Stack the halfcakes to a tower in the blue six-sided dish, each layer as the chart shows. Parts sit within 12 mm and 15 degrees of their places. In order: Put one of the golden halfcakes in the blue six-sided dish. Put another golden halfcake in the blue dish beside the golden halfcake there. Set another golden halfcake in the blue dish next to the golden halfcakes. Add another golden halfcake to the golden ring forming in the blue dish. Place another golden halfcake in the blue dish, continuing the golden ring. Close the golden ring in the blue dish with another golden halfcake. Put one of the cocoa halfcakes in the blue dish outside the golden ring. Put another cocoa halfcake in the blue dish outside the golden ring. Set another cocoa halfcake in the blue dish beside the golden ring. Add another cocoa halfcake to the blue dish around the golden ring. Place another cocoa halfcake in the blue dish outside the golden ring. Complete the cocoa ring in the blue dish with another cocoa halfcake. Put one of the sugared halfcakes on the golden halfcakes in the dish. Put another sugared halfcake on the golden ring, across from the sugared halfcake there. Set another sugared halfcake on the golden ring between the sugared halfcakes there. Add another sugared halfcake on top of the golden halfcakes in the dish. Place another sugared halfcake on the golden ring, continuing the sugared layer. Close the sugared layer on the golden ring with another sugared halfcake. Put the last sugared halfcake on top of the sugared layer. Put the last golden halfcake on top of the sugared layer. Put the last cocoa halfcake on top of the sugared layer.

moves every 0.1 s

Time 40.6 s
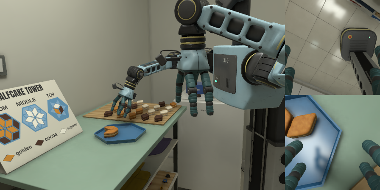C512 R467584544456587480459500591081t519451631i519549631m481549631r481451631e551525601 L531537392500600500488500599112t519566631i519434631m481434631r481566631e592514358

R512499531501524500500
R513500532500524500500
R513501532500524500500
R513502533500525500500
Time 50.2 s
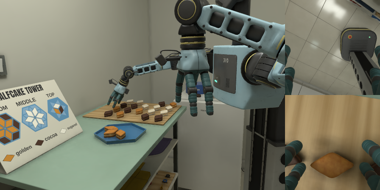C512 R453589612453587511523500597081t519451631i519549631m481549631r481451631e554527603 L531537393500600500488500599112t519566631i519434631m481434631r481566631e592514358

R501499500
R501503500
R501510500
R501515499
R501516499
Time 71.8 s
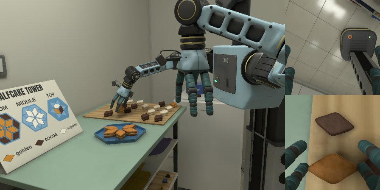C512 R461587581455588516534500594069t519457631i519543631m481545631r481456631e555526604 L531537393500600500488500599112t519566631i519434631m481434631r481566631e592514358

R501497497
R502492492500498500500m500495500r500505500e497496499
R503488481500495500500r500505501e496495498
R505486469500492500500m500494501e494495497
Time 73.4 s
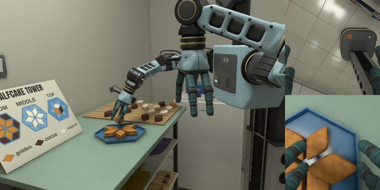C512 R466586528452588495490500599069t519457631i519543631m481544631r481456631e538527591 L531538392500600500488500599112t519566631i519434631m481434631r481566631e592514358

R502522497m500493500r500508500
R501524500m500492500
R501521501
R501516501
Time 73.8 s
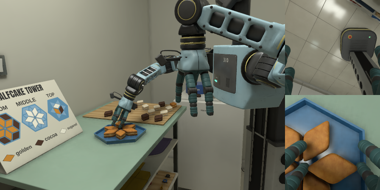C512 R466594528452588495489500599069t519457631i519543631m481544631r481456631e537529590 L531538392500600500488500599112t519566631i519434631m481434631r481566631e592514358

R501510501t500494500i500506500m500499500r500501500
Rm500500501r500500501
R501501500m500501500r500499501
Rm500501500r500499500
Rm500501500r500499500
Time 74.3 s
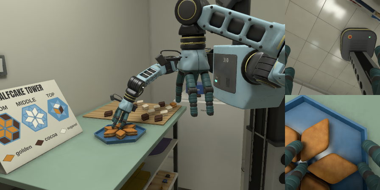C512 R466595527452588495489500599081t519451631i519548631m481546631r481454632e537530590 L531538392500600500488500599112t519566631i519434631m481434631r481566631e592514358

Rm500502500r500497500
Rm500503500r500497500
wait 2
R501492501
R500484502
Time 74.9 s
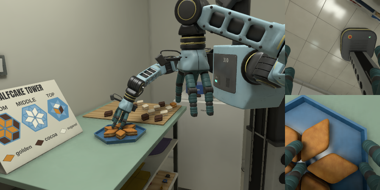C512 R466595528452588495489500599081t519451631i519549631m481548631r481452632e537530590 L531538392500600500488500599112t519566631i519434631m481434631r481566631e592514358

R497476510500503500500
R493473520500507500500
R487477535500512500500
R482482547500516500500
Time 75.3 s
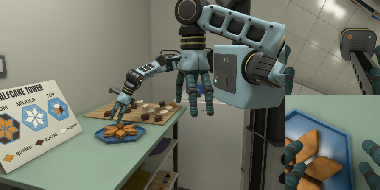C512 R463587535452588498497500600081t519451631i519549631m481548631r481451632e539528592 L531538392500600500488500599112t519566631i519434631m481434631r481566631e592514358

R478488555500519500500
R477492558500520500500
R477495559500520500500e507495507
R478497559500520501500
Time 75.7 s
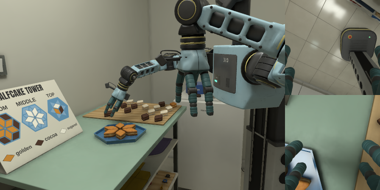C512 R456584554453588508519501598081t519451631i519549631m481548631r481451632e542527595 L531538392500600500488500599112t519566631i519434631m481434631r481566631e592514358

R478499559500520501500
R478501559501519501500
R477503559501519500500
R478505558501518500500
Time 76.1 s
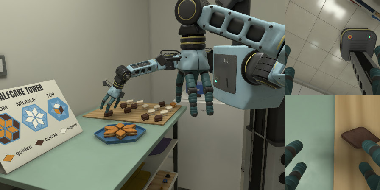C512 R449585574456588519539500592081t519451631i519549631m481548631r481451632e543526596 L531537393500600500488500599112t519566631i519434631m481434631r481566631e592514358

R480507552501516500500
R484508544501512501500
R489508532501508501500
R493507522500505501500
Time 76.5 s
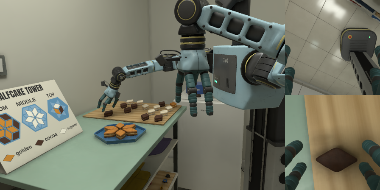C512 R444587588459588525552500586081t519451631i519549631m481548631r481451632e541527594 L531537393500600500488500599112t519566631i519434631m481434631r481566631e592514358

hold
R499502505
hold
hold
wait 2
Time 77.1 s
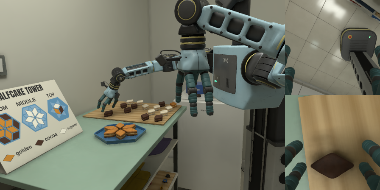C512 R443589590459588525553500585081t519451631i519549631m481548631r481451632e540528593 L531537393500600500488500599112t519566631i519434631m481434631r481566631e592514358

hold
R501499499
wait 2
R501506499
R501513499501499500500
R501517499
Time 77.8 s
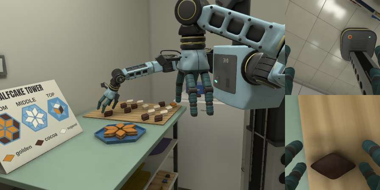C512 R443591590459588525552500585081t519451631i519549631m481548631r481451632e540529593 L531537393500600500488500599112t519566631i519434631m481434631r481566631e592514358

R501515500t500505500i500495500m500496500r500503500
R502510500
Ri500495500m500496500r500504500
Rt500502500m500497500r500503500
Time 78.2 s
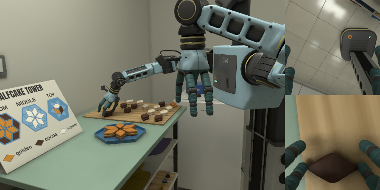C512 R443594589459587525552500585071t519456631i519544631m481545631r481454631e539530592 L531537393500600500488500599112t519566631i519434631m481434631r481566631e592514358

R501499500t500502500i500497500r500502500
R501491500t500504500i500494500m500493500r500506500
R501483500i500494500
R501477500t500499500i500501500m500498500r500503500
R501478500
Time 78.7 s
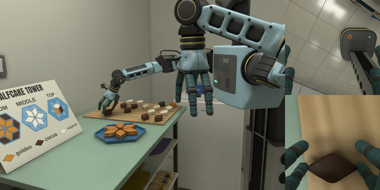C512 R443590589459587525552500585063t519459631i519539631m481544631r481455631e540529593 L531537393500600500488500599112t519566631i519434631m481434631r481566631e592514358

R501485500i500504500r500503500
R501491500r500504500
Rm500497500
Rr500504499
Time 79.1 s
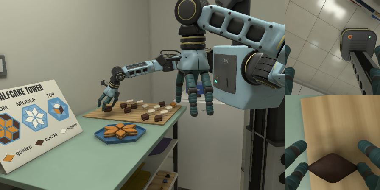C512 R443587590459587526552500585069t519457631i519543631m481545631r481455631e540528593 L531537393500600500488500599112t519566631i519434631m481434631r481566631e592514358

Rr500505499
Rm500496500
R501497497500499500500
R501493490500497500500m500495500
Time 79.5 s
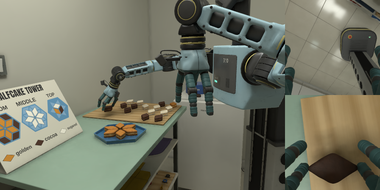C512 R443587589459587525552500585069t519457631i519543631m481545631r481456630e540528593 L531537393500600500488500599112t519566631i519434631m481434631r481566631e592514358

R502489479500495500500
R503487467499492501500m500494500r500505501e497493498
R504488455499489501500
R505490445500486500500
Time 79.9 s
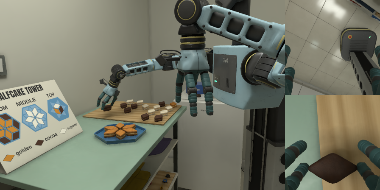C512 R443583580456587522545500589069t519457631i519543631m481544631r481456631e540526593 L531537393500600500488500599112t519566631i519434631m481434631r481566631e592514358

R506493438500484500500m500494500
R505494435500483500500r500506500
R505496433500483500500m500493500
R505498433500483500500
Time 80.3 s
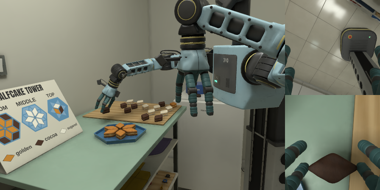C512 R444581560453587514528500596069t519457631i519543631m481544631r481456631e536526590 L531538392500600500488500599112t519566631i519434631m481434631r481566631e592514358

R506499433499483500500
R506500434499483500500m500493500r500507500
R506501434499483500500
R506503434500483500500
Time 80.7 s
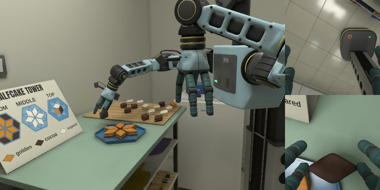C512 R444581537451587505510500600069t519457631i519543631m481544631r481456631e531526583 L531538392500600500488500599112t519566631i519434631m481434631r481566631e592514358

R506504437500484500500m500492500e482501469
R505506443499486500500e485502472
R505507454499489500500e488501476
R504509466499492500500r500508500
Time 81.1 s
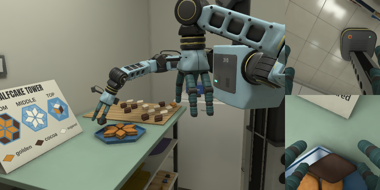C512 R445584518452587497493500600069t519457631i519543631m481544631r481456631e526527574 L531538392500600500488500599112t519566631i519434631m481434631r481566631e592514358

R503512478500495500500
R502518490500497500500m500492500
R501522497
R501523501
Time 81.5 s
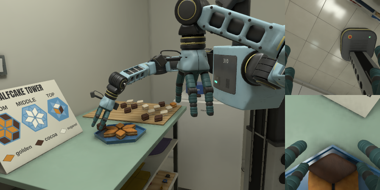C512 R445589512452587495489500599069t519457631i519543631m481544631r481456631e524529570 L531538392500600500488500599112t519566631i519434631m481434631r481566631e592514358

R501521501
R501516501
R501510501t500494500i500506500m500498501r500502501
Rm500499501r500501501
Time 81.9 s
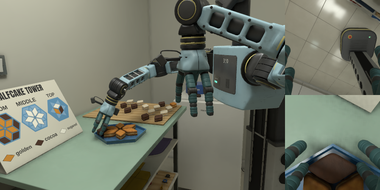C512 R445595512452587494488500599072t519456631i519544631m481544631r481456631e524532570 L531538392500600500488500599112t519566631i519434631m481434631r481566631e592514358

Rm500500501r500500501
Rm500501501r500500501
Rm500501500r500499500
Ri500501500m500502500r500499500
Rm500503499r500498499
Rr500498499
Rr500498499
Rr500498500
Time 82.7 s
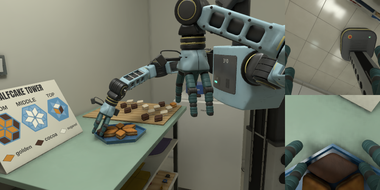C512 R445595512452587494488500599081t519451631i519549631m481549631r481451631e524532570 L531538392500600500488500599112t519566631i519434631m481434631r481566631e592514358

Rm500501500
Rr500499500
hold
R501500502
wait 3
R501491501
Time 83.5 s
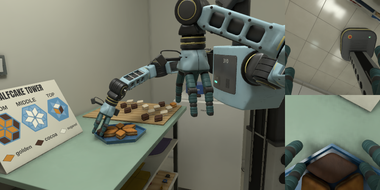C512 R445595512452587494488500599081t519451631i519549631m481549631r481451631e524532570 L531538392500600500488500599112t519566631i519434631m481434631r481566631e592514358

R501482503
R502476514500501500500
R504476529500503500500
R506480547499504500500
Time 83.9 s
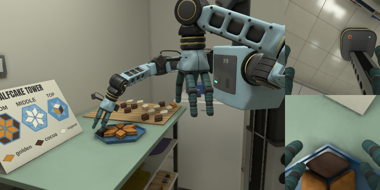C512 R446589516452587495489500599081t519451631i519549631m481549631r481451631e525529573 L531538392500600500488500599112t519566631i519434631m481434631r481566631e592514358

R507485561499505500500
R508490569500506500500
R509493571500507500500
R509495571500507499500
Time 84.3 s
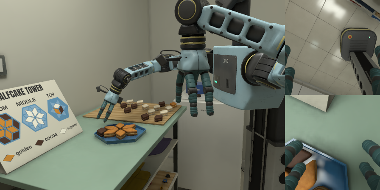C512 R448585536451587497496500600081t519451631i519549631m481549631r481451631e534527587 L531537393500600500488500599112t519566631i519434631m481434631r481566631e592514358

R509496571500507499500
R508497571501506499500
R508498572501506500500
R508499572500507500500e529494524
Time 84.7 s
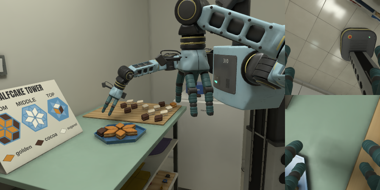C512 R452584559451587501503500600081t519451631i519549631m481549631r481451631e544527597 L531537392500600500488500599112t519566631i519434631m481434631r481566631e592514358

R509499572500507500500
R509499571500507500500
R509500571501506500500
R508500571501506500500
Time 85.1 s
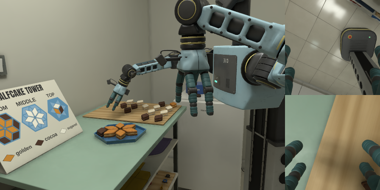C512 R455584580452587504509501600081t519451631i519549631m481549631r481451631e554525604 L531537393500600500488500599112t519566631i519434631m481434631r481566631e592514358

R508501571500506500500
R508502570500506500500
R509503571500506500500
R509504571501506500500
